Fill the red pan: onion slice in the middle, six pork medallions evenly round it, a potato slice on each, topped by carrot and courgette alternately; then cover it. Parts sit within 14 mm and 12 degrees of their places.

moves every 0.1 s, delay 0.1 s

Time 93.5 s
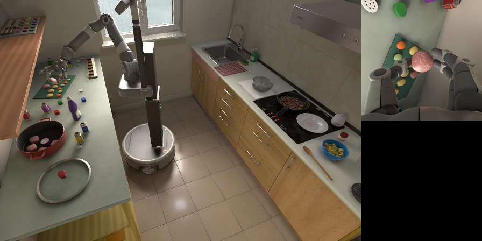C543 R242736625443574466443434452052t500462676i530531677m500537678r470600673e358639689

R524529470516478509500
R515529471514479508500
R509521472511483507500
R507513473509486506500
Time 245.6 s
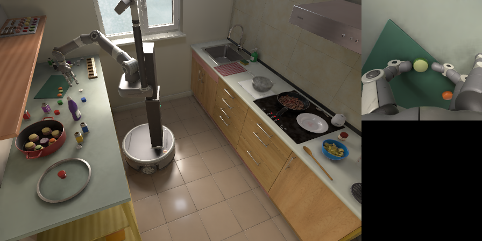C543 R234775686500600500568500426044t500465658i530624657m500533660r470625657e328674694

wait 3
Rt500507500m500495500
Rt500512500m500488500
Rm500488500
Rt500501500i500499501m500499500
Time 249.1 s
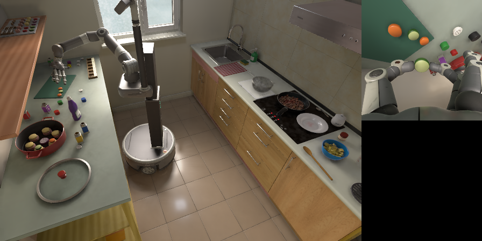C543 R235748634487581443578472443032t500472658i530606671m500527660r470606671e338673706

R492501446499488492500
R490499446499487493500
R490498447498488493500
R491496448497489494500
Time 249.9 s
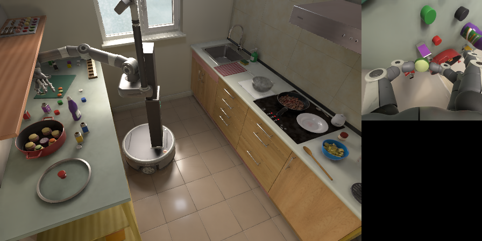C543 R230746585526576440585453477032t500472658i530606671m500526660r470606671e307693656

R508500468498494499500e494516477
R509499473499495500500e496513485
R511499473499495500500e495518485
R515501465499493500500e498515482
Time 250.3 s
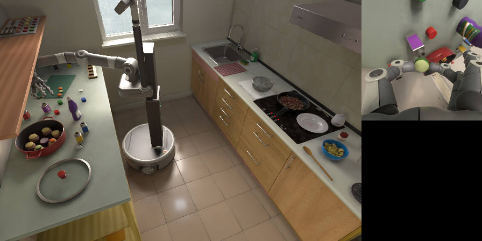C543 R234746574531575442586452485032t500472658i530606671m500526660r470606671e305698648

R521502457498492501500
R527502453498491502500
R530502454499491502500
R531503456499491503500
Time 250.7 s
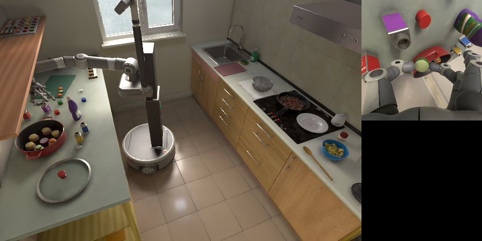C543 R246747552538574445589454499032t500472658i530606671m500526660r470606671e304701640

R533504457499491504500m500496498r500499500e500503493
R534503458499491504500
R534503458499492504500
R535504458499492504500
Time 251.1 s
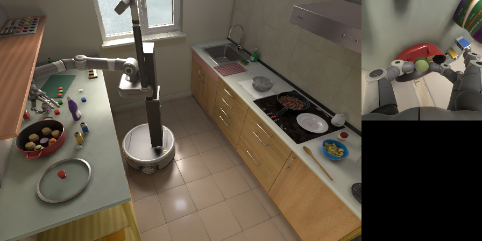C543 R260749533541576450591459511031t500472658i530606671m500526659r470605671e305702635

R536504459500491504500
R535504459501490504500e504500470
R534504458502490504500e507499465
R531504461506491504500e512494456
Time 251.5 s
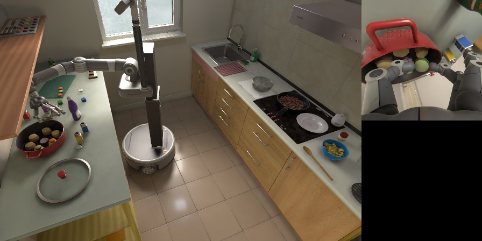C543 R274751517543579456590464523031t500472658i530606671m500526659r470605671e306701627

R527503467511492505500e518490446
R518502478514494505500
R507500491514496505500
R501498499510498504500e516498469
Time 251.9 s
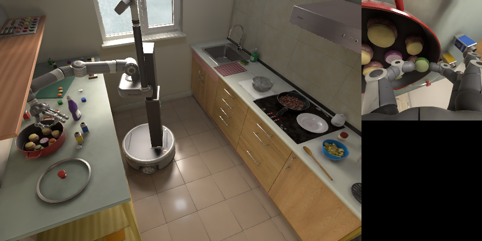C543 R284753505540589478590466526031t500472658i530606671m500526659r470605671e316697599

hold
R500501501502500501500
hold
hold
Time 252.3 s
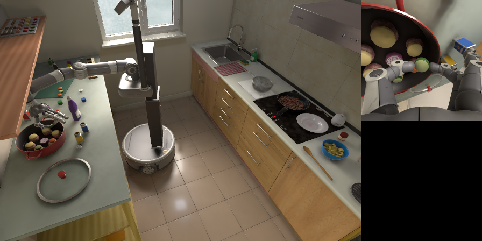C543 R284752505539590482591466525031t500472658i530606671m500526659r470605671e317697596

R500507500502500501500
R500515500503499502500
R501523499503499502500
R501525499503499502500
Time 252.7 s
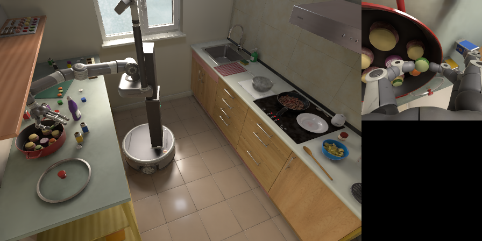C543 R284757505537592485591467525031t500472658i530606671m500526659r470605671e318698594

R500520500
R500513500501500501500
R500506500
hold
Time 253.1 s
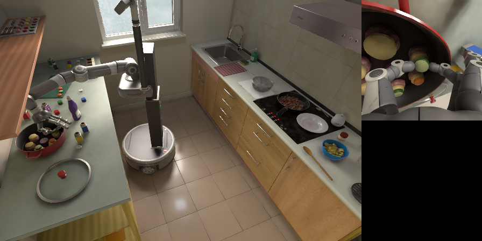C543 R284765505536593488591468525031t500472658i530606671m500526659r470605671e318702593

hold
Rt500502500m500498500
Rt500501500m500499500
Rt500499500m500501500
Rt500497500m500502500
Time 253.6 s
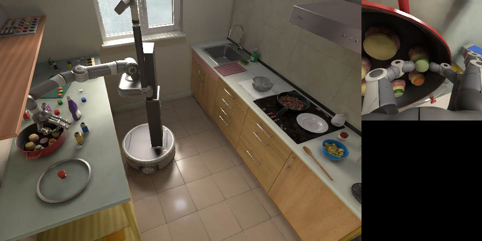C543 R284765505535593488592468525031t500472658i530606671m500527660r470605671e318702593

Rt500496500m500503499
Rt500495501m500504500
Rm500503500
Rt500496501
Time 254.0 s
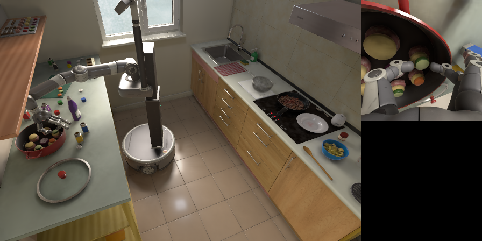C543 R284765505535593488592468525037t500469657i530606671m500530659r470605671e318702593

hold
Rt500497500
Rt500497500
R500495501499503502500
R500490502497506505500e483493532
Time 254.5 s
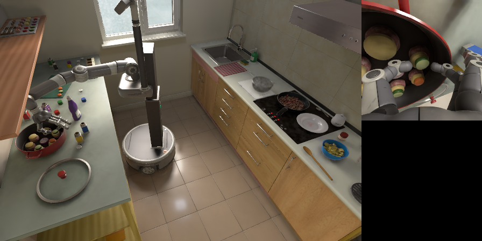C543 R284764505534593487592470523043t500465657i530606671m500531660r470605671e317701595

R499488505494508507500t500501500i500506496r500506496e479491545
R499491507493508509500i500512492r500512492e480493548
R499492508492508510500i500514490r500515490e483494549
R494490515491512509500i500512491r500513491e485494554
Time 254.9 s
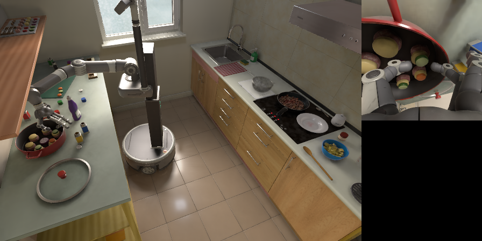C543 R284761507521595477597482515043t500466657i530613666m500531660r470613666e311698610

R487487528491518508500i500508494r500508494e487495563
R483486537492522506500i500505496r500504497e491496564
R481487543494525503500e496496560
R480490546496527501500r500501499e501495556
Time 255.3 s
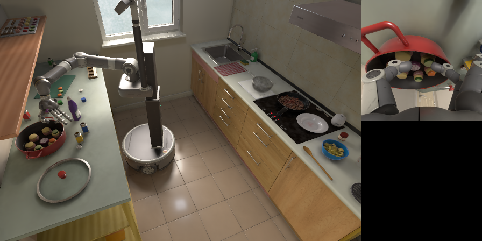C543 R276754522498592461598494482042t500466657i530623658m500531660r470623658e305695643

R479493549498527499500i500502498r500502498e504494549
R478496550499526497500e506494543
R478498549499526495500e507495537
R479499548500526495500e509495535
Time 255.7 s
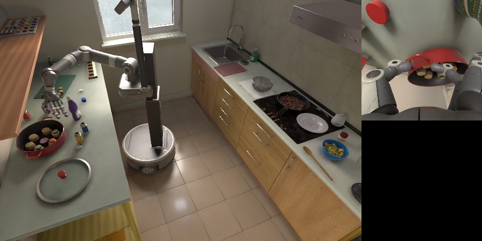C543 R268752541487591461586491449042t500466657i530622659m500531660r470623659e307693659

R480499549501526496500e509494530
R480500549501526496500e510494529
R480502549500526496500e511496529
R481503549499527496500e512497529
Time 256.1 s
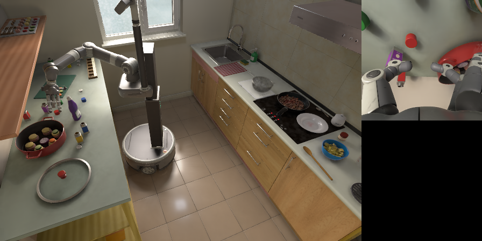C543 R258752563478592468558486419042t500466657i530622659m500531660r470623659e311691674

R482503550498527497500r500503497e513498529
R483504550498526498500e514500529
R483506550498526499500e514501527
R484507549497526499500e514503526
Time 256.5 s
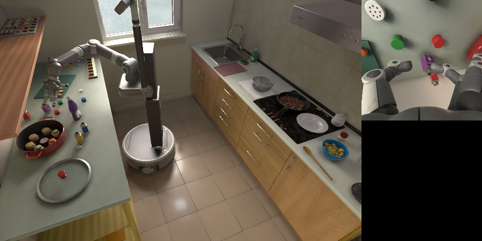C543 R250754585470592476520481404042t500466657i530622659m500531660r470623659e317691687

R484508550496526499500e515505526
R484509551496525499500e515506525
R485509550497523498500e514506522
R485510550499519497500e512504517
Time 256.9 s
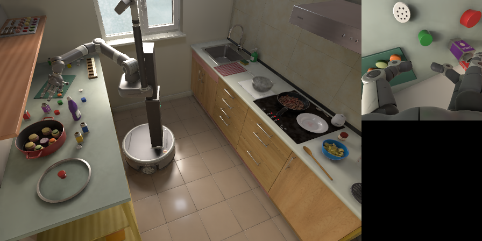C543 R243757608464592483481475405042t500466657i530622659m500531660r470622659e324693699

R484511549502510496500e510502513
R484512549504502493500e505499506
R483514549506499487500e497496495
R483516547506499483500e489495484
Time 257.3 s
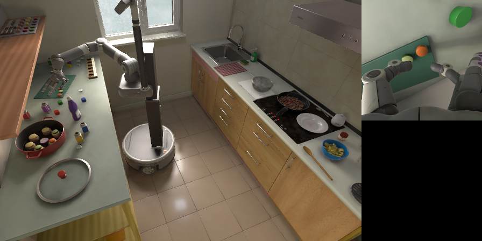C543 R236763630471595490467480408042t500466657i530622659m500531660r470622659e328695705

R485516540505499481500e482497475
R488514533504500482500e480500471
R492512521503500488500
R496513510502500494500
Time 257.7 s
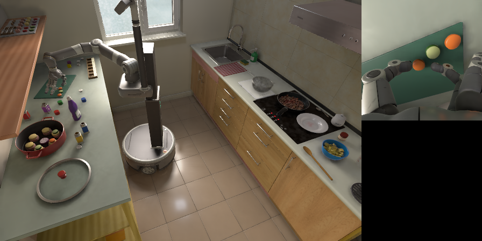C543 R231770647497600496465495407042t500466657i530622659m500531660r470622659e322694696

R499515503
R500514500
R500508499
R500503499500500500500
